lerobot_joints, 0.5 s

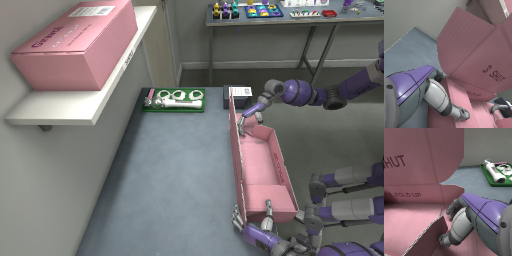R joints 47 13 -28 97 48 -70 24, 480 41 832, -30 56 -77, 93 36 -10, 55, tips 14 13 124, 21 83 126, 4 84 125, -11 81 121. L joints 5 24 46 98 95 -72 14, 369 392 872, 34 -88 -34, -89 -42 18, 84, tips 35 3 123, 21 -95 125, 4 -97 125, -13 -98 122. Torso joints 427. Base. Camera 374 705 1552, 37 -58 -73, -88 -48 -6
{"right_j1.pos": 47.0, "right_j2.pos": 12.9, "right_j3.pos": -27.5, "right_j4.pos": 97.4, "right_j5.pos": 48.2, "right_j6.pos": -69.5, "right_j7.pos": 24.0, "right_grip.pos": 57, "right_thumb_x.pos": 14.0, "right_thumb_y.pos": 13.0, "right_thumb_z.pos": 124.2, "right_index_x.pos": 20.7, "right_index_y.pos": 82.8, "right_index_z.pos": 125.6, "right_middle_x.pos": 4.1, "right_middle_y.pos": 83.5, "right_middle_z.pos": 124.8, "right_ring_x.pos": -10.8, "right_ring_y.pos": 81.3, "right_ring_z.pos": 120.5, "left_j1.pos": 5.2, "left_j2.pos": 23.8, "left_j3.pos": 46.2, "left_j4.pos": 98.3, "left_j5.pos": 94.7, "left_j6.pos": -71.5, "left_j7.pos": 13.9, "left_grip.pos": 88, "left_thumb_x.pos": 34.9, "left_thumb_y.pos": 3.1, "left_thumb_z.pos": 123.3, "left_index_x.pos": 20.9, "left_index_y.pos": -95.3, "left_index_z.pos": 125.3, "left_middle_x.pos": 3.7, "left_middle_y.pos": -96.8, "left_middle_z.pos": 125.1, "left_ring_x.pos": -12.6, "left_ring_y.pos": -98.2, "left_ring_z.pos": 121.6, "t1.pos": 427.5, "forward.pos": 0.0, "left.pos": 0.0, "turn_left.pos": 0.0}

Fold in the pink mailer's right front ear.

{"right_j1.pos": 44.2, "right_j2.pos": 12.9, "right_j3.pos": -27.0, "right_j4.pos": 100.5, "right_j5.pos": 44.1, "right_j6.pos": -67.0, "right_j7.pos": 26.5, "right_grip.pos": 61, "right_thumb_x.pos": 15.1, "right_thumb_y.pos": 10.7, "right_thumb_z.pos": 124.3, "right_index_x.pos": 20.6, "right_index_y.pos": 83.0, "right_index_z.pos": 125.6, "right_middle_x.pos": 4.1, "right_middle_y.pos": 84.5, "right_middle_z.pos": 124.8, "right_ring_x.pos": -12.3, "right_ring_y.pos": 84.9, "right_ring_z.pos": 121.1, "left_j1.pos": 5.3, "left_j2.pos": 22.6, "left_j3.pos": 46.2, "left_j4.pos": 97.5, "left_j5.pos": 95.0, "left_j6.pos": -71.3, "left_j7.pos": 11.3, "left_grip.pos": 85, "left_thumb_x.pos": 15.2, "left_thumb_y.pos": 0.3, "left_thumb_z.pos": 124.8, "left_index_x.pos": 20.9, "left_index_y.pos": -94.6, "left_index_z.pos": 125.5, "left_middle_x.pos": 3.5, "left_middle_y.pos": -95.9, "left_middle_z.pos": 125.2, "left_ring_x.pos": -12.6, "left_ring_y.pos": -97.7, "left_ring_z.pos": 121.7, "t1.pos": 426.9, "forward.pos": 0.0, "left.pos": 0.0, "turn_left.pos": 0.0}
